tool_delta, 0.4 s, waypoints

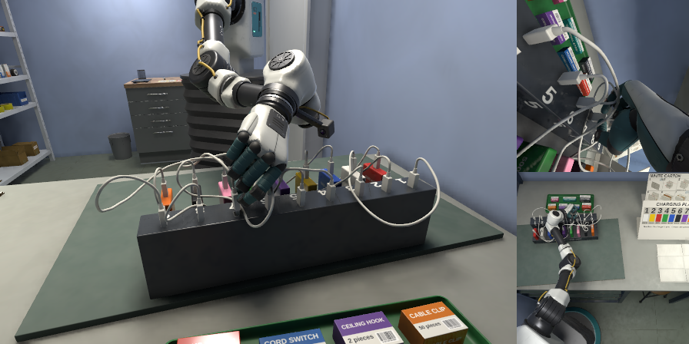R -38 200 379, -62 76 -20, 21 -8 -97, 4, tips 16 33 108, 19 59 109, 7 45 62, -10 42 56, -22 41 51. Base. Camera 347, -1 39 92, 100 2 0

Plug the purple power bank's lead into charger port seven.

R502499502500500500496t505526482i505476481r500500500l500501500 B500500500
